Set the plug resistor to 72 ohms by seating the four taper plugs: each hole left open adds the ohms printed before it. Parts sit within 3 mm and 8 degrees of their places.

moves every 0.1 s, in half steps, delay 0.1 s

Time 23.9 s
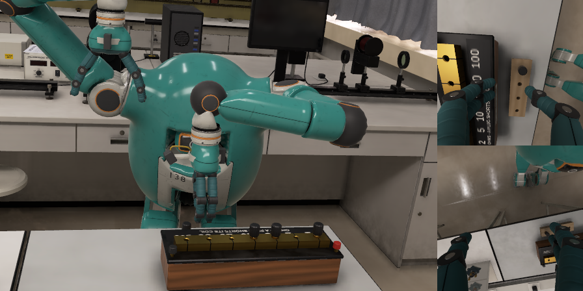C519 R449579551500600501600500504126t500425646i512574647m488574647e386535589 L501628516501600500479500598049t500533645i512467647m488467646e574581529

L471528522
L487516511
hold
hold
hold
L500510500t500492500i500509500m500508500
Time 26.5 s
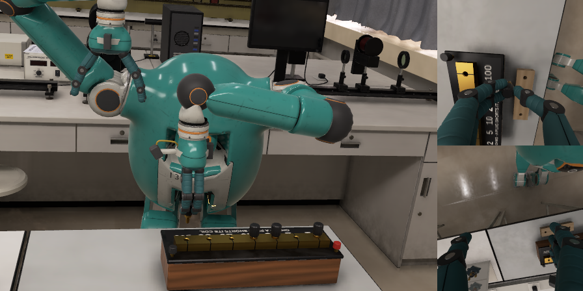C519 R449578551500600501600500504126t500425646i512574647m488574647e386535589 L498620503501600499479501598009t500513644i512487646m488486646e567576529

L502476420496502498500
L503488430496500500500t500482491i500514494m500515493
L502500450496500500500
L500512470t500483492m500515494
L499512486
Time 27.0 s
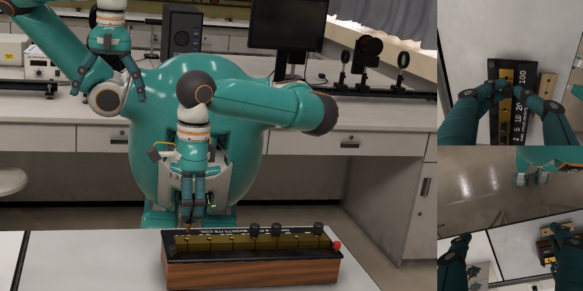C519 R449579551500600501600500504126t500425646i512574647m488574647e386535589 L498617487501600496480504598009t500513644i512488646m488486646e559575529

L500506496498500500500
hold
hold
L500504500498500498500
L498510500
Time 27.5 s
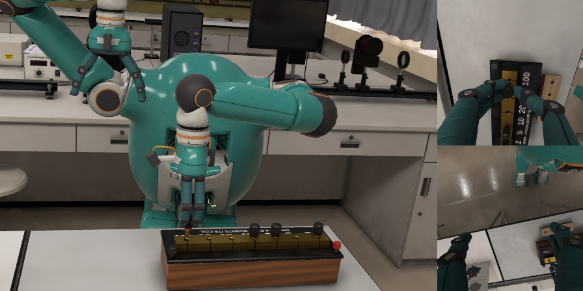C519 R449578551500600501600500504126t500425646i512574647m488574647e386535589 L498618486501600495480505598009t500513644i512488646m488486646e560575529

L498514500
L500516500
L500516500
L500516500
L500516500
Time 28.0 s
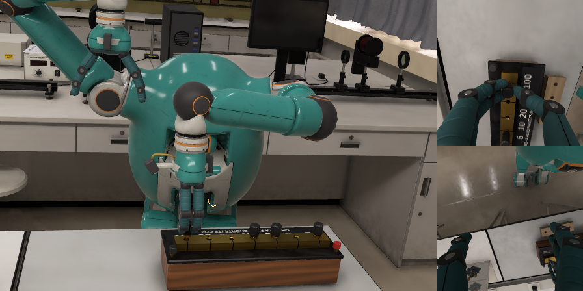C519 R449578551500600501600500504126t500425646i512574647m488574647e386535589 L498622487502600495480506598009t500513644i512488646m488486646e560577528

L500514500
hold
hold
hold
L500504500500500498500t500491496i500507497m500508497
Lt500499500i500501500m500501500
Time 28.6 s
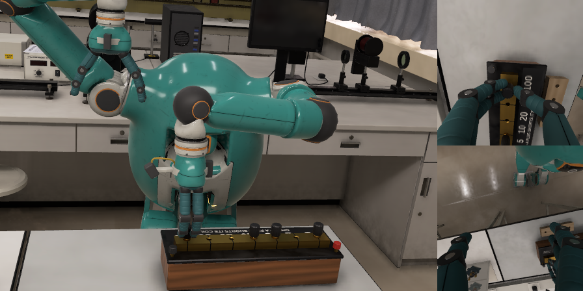C519 R449579551500600501600500504126t500425646i512574647m488574647e386535589 L498624487502600494480506598009t500513644i512488646m488486646e560578528

L500502500t500501500i500499500m500499500
L502498500t500503500i500497500m500497500
L500484500t500504500i500496500m500496500
L500462500t500509500i500490500m500492500
L498434504t500517501i500483500m500484500
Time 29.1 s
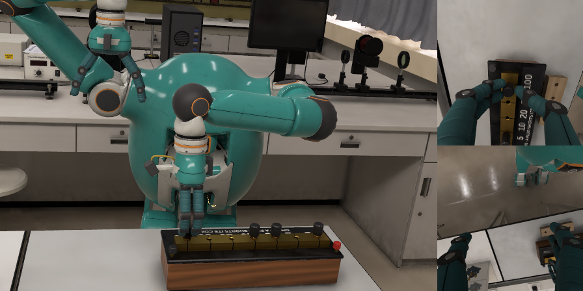C519 R449579551500600501600500504126t500425646i512574647m488574647e386535589 L498620487502600494480506598020t500518644i512482646m488480646e559576528

L497416514t500524501i500477500m500477500e493442513
L491412537t500527501i500473501m500473501e499428518
L488418559t500528500i500472500m500472500e506426522
L485432573i500480500m500482500e512434523
L483450575m500490499e510442523
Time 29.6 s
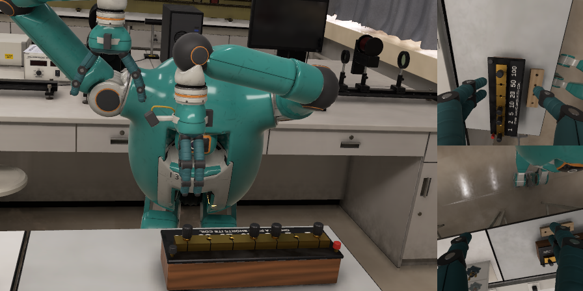C519 R449579551500600501600500504126t500425646i512574647m488574647e386535589 L495599498503600494480506598092t500555646i512446647m488445647e560558533

L486466563e509456519
L491482545
L496492522
hold
L500500500
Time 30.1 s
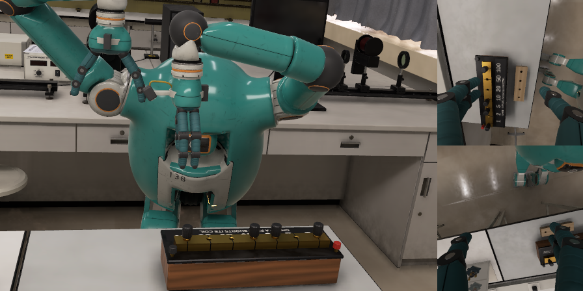C519 R449579551500600501600500504126t500425646i512574647m488574647e386535589 L493594509503600494480506598099t500559645i512442647m488442646e561552536

hold
hold
hold
hold
hold
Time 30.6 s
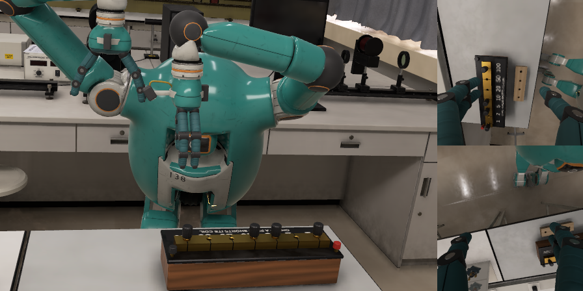C519 R449579551500600501600500504126t500425646i512574647m488574647e386535589 L493594508503600494480506598099t500559645i512442647m488442646e561552536

hold
hold
hold
hold
hold
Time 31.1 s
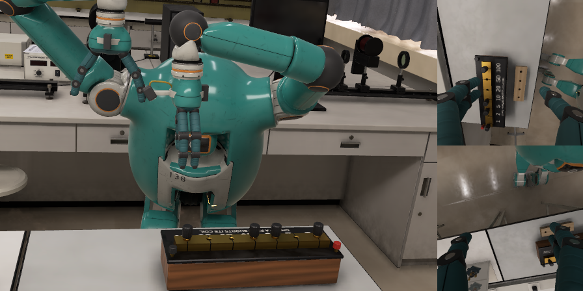C519 R449578551500600501600500504126t500425646i512574647m488574647e386535589 L493594508503600494480506598099t500559645i512442647m488442646e561552536

done
